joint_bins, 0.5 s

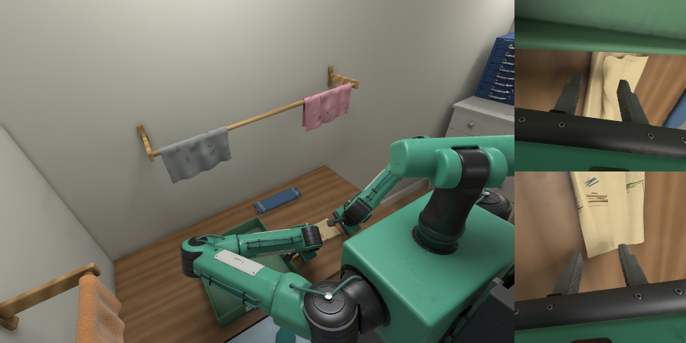R joints 82 38 -110 134 41 -83 15, 444 -122 823, 44 0 -90, 90 0 44, 46. L joints 82 32 -110 133 42 -84 18, 441 93 824, 44 -1 -90, 90 0 44, 46. Torso joints 597. Base. Camera -105 431 1730, 74 -30 -60, -46 -88 -13

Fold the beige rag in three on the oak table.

128 129 129 129 130 129 127 107 131 127 126 127 134 131 128 106 128 128 128 128
